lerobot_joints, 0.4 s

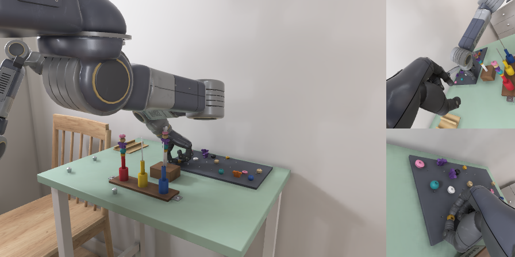R joints 6 77 -100 67 45 -89 112, 581 -61 8, 2 -1 -100, 72 -69 2, 2, tips 18 34 105, 19 58 107, 6 44 71, -10 40 63, -21 39 57. L joints 57 40 -29 121 86 -98 -23, 399 184 242, 25 -36 -90, -51 74 -44, 14, tips 15 -27 125, 15 -68 126, 6 -44 74, -10 -40 66, -22 -39 60. Torso joints 531. Base. Camera -215 -558 391, 84 47 -26, 49 -87 2
{"right_j1.pos": 6.0, "right_j2.pos": 76.8, "right_j3.pos": -100.5, "right_j4.pos": 67.0, "right_j5.pos": 45.1, "right_j6.pos": -88.5, "right_j7.pos": 112.3, "right_grip.pos": 2, "right_thumb_x.pos": 18.0, "right_thumb_y.pos": 33.8, "right_thumb_z.pos": 105.4, "right_index_x.pos": 18.7, "right_index_y.pos": 57.6, "right_index_z.pos": 107.5, "right_middle_x.pos": 6.2, "right_middle_y.pos": 43.8, "right_middle_z.pos": 71.2, "right_ring_x.pos": -9.7, "right_ring_y.pos": 40.2, "right_ring_z.pos": 63.1, "right_little_x.pos": -21.1, "right_little_y.pos": 39.0, "right_little_z.pos": 56.9, "left_j1.pos": 57.4, "left_j2.pos": 39.7, "left_j3.pos": -28.6, "left_j4.pos": 121.0, "left_j5.pos": 86.1, "left_j6.pos": -98.3, "left_j7.pos": -23.5, "left_grip.pos": 15, "left_thumb_x.pos": 15.2, "left_thumb_y.pos": -26.6, "left_thumb_z.pos": 124.7, "left_index_x.pos": 15.1, "left_index_y.pos": -67.7, "left_index_z.pos": 125.5, "left_middle_x.pos": 6.2, "left_middle_y.pos": -43.5, "left_middle_z.pos": 73.7, "left_ring_x.pos": -9.8, "left_ring_y.pos": -40.1, "left_ring_z.pos": 66.2, "left_little_x.pos": -21.6, "left_little_y.pos": -39.0, "left_little_z.pos": 59.7, "t1.pos": 530.9, "forward.pos": 0.0, "left.pos": 0.0, "turn_left.pos": 0.0}

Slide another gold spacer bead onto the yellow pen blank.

{"right_j1.pos": 8.5, "right_j2.pos": 82.7, "right_j3.pos": -98.2, "right_j4.pos": 72.8, "right_j5.pos": 48.8, "right_j6.pos": -91.9, "right_j7.pos": 109.2, "right_grip.pos": 0, "right_thumb_x.pos": 17.6, "right_thumb_y.pos": 38.4, "right_thumb_z.pos": 103.5, "right_index_x.pos": 19.6, "right_index_y.pos": 50.5, "right_index_z.pos": 104.4, "right_middle_x.pos": 6.2, "right_middle_y.pos": 43.8, "right_middle_z.pos": 67.3, "right_ring_x.pos": -9.6, "right_ring_y.pos": 40.2, "right_ring_z.pos": 58.7, "right_little_x.pos": -20.3, "right_little_y.pos": 39.5, "right_little_z.pos": 54.1, "left_j1.pos": 57.4, "left_j2.pos": 39.8, "left_j3.pos": -28.6, "left_j4.pos": 121.0, "left_j5.pos": 86.2, "left_j6.pos": -98.3, "left_j7.pos": -23.4, "left_grip.pos": 14, "left_thumb_x.pos": 15.4, "left_thumb_y.pos": -26.6, "left_thumb_z.pos": 124.7, "left_index_x.pos": 14.9, "left_index_y.pos": -67.3, "left_index_z.pos": 125.4, "left_middle_x.pos": 6.1, "left_middle_y.pos": -43.0, "left_middle_z.pos": 73.8, "left_ring_x.pos": -9.8, "left_ring_y.pos": -39.9, "left_ring_z.pos": 65.9, "left_little_x.pos": -21.5, "left_little_y.pos": -39.0, "left_little_z.pos": 59.8, "t1.pos": 530.6, "forward.pos": 0.0, "left.pos": 0.0, "turn_left.pos": 0.0}
